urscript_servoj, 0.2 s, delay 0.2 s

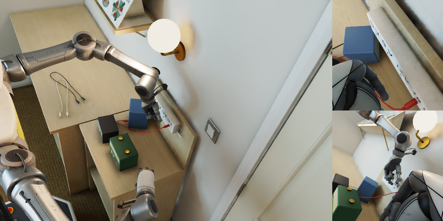R joints 78 97 -117 122 32 27 42, 514 -300 1014, 19 46 -87, 48 73 49, 0, tips 23 48 87, 19 51 134, 6 47 80, -11 43 72. L joints 94 29 -91 63 -85 68 -33, 730 -41 1008, 22 -63 -74, -9 -77 63, 12, tips 16 -31 122, 18 -71 124, 7 -47 80, -11 -43 71. Torso joints 749. Base. Camera 168 -875 2153, 40 56 -73, 88 -46 13
servoj([1.3627, 1.6990, -2.0435, 2.1313, 0.5517, 0.4646, 0.7281]) # right
rq_move(255) # right
set_thumb([0.023, 0.048, 0.087]) # right
set_index([0.019, 0.051, 0.134]) # right
set_middle([0.006, 0.047, 0.080]) # right
set_ring([-0.011, 0.043, 0.072]) # right
servoj([1.6324, 0.5111, -1.5832, 1.0950, -1.4867, 1.1844, -0.5828]) # left
rq_move(225) # left
set_thumb([0.016, -0.031, 0.122]) # left
set_index([0.018, -0.071, 0.124]) # left
set_middle([0.007, -0.047, 0.080]) # left
set_ring([-0.011, -0.043, 0.071]) # left
set_torso([0.749])
set_base([0.000, 0.000, 0.0000])

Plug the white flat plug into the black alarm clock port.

servoj([1.3632, 1.6990, -2.0431, 2.1328, 0.5520, 0.4621, 0.7279]) # right
set_thumb([0.022, 0.047, 0.087]) # right
set_index([0.019, 0.052, 0.135]) # right
set_middle([0.006, 0.047, 0.081]) # right
servoj([1.7310, 0.4643, -1.6715, 1.1775, -1.6154, 1.2392, -0.6017]) # left
set_thumb([0.017, -0.031, 0.122]) # left
set_middle([0.006, -0.047, 0.080]) # left
set_ring([-0.011, -0.044, 0.071]) # left
set_base([0.000, 0.000, 0.0003])
